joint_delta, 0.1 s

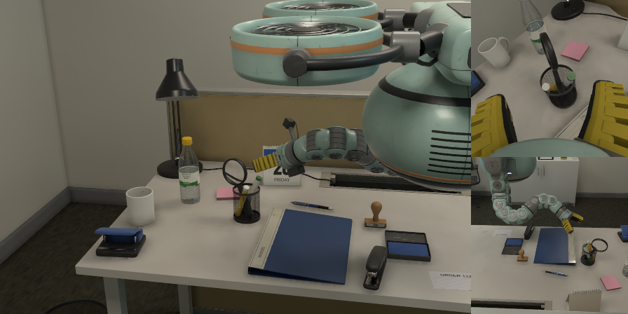R joints -94 0 24 34 1 -31 -116, 346 408 203, 46 73 -50, 80 -59 -12, 75. Torso joints 614. Camera -1103 185 775, 91 20 -35, 21 -98 -3

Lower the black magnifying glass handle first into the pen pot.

R518503491516500480475499
